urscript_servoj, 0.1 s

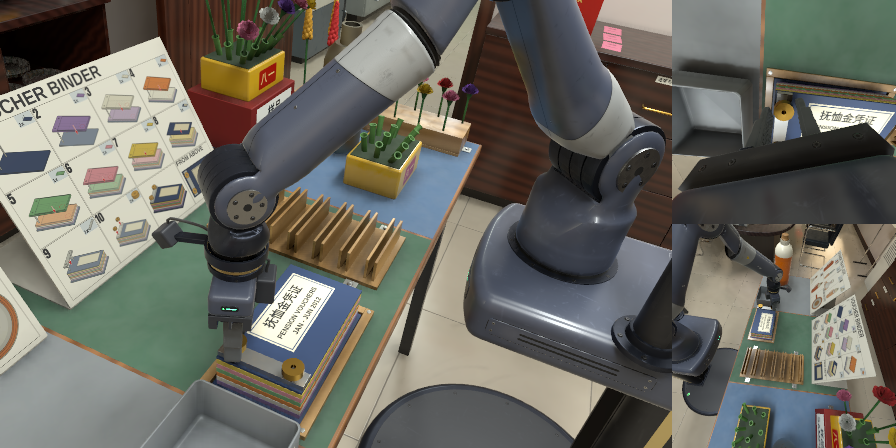R joints -46 52 79 -1 49 -159, 413 361 87, 0 -1 -100, 42 -91 1, 35. Torso joints 509. Base. Camera 158 784 621, 26 -77 -58, -91 -40 11
servoj([-0.8000, 0.9067, 1.3733, -0.0097, 0.8616, -2.7665])
rq_move(174)
set_torso([0.509])
set_base([0.000, 0.000, 0.0000])

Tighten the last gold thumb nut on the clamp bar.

servoj([-0.7984, 0.9064, 1.3731, -0.0034, 0.8626, -2.9561])
